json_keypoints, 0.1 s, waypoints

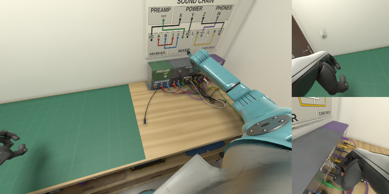R 492 -629 94, 49 -2 -87, -35 -92 -17, 1, tips 21 36 106, 18 57 107, 6 46 62. L 525 242 119, 38 -28 -88, -90 -32 -29, 12, tips 17 -28 107, 17 -66 108, 6 -44 74. Base. Head -33 45. Camera 150 -44 509, 59 -39 -71, -55 -84 0
{"right": {"points": [433.2, -626.6, 198.4, 495.7, -619.9, 95.7, 488.4, -639.0, 92.0], "thumb": [20.6, 35.7, 106.0], "index": [18.5, 57.4, 107.2], "middle": [6.1, 45.6, 61.8]}, "left": {"points": [479.3, 275.8, 224.6, 510.8, 236.8, 114.4, 539.5, 247.0, 123.6], "thumb": [17.5, -28.1, 106.7], "index": [17.5, -66.2, 107.8], "middle": [6.0, -43.6, 73.8]}, "base": [0.0, 0.0, 0.000], "head": [-0.577, 0.785]}

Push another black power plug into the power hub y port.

{"right": {"points": [445.4, -633.9, 202.0, 495.3, -619.2, 93.4, 489.2, -637.9, 89.9], "thumb": [21.4, 42.8, 102.3], "index": [20.5, 49.4, 102.8], "middle": [6.1, 45.6, 61.9]}, "left": {"points": [479.5, 275.2, 224.9, 510.7, 236.5, 114.6, 539.4, 246.3, 123.8], "thumb": [16.6, -27.1, 106.8], "index": [17.1, -66.4, 107.6], "middle": [5.7, -43.9, 73.8]}, "base": [0.1, 0.5, 0.000], "head": [-0.579, 0.785]}
